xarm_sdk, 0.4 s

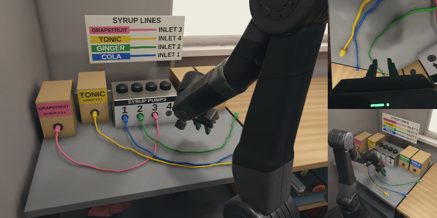R 430 56 86, 37 -30 -88, 64 77 1, 28. Camera -271 242 575, 86 -5 -51, -3 -100 5
arm.set_servo_cartesian([429.6, 56.2, 86.3, 179.6, 28.2, 140.1])
arm.set_gripper_position(219)

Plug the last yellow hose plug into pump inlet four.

arm.set_servo_cartesian([391.2, 2.4, 85.0, 179.9, 28.3, 123.0])
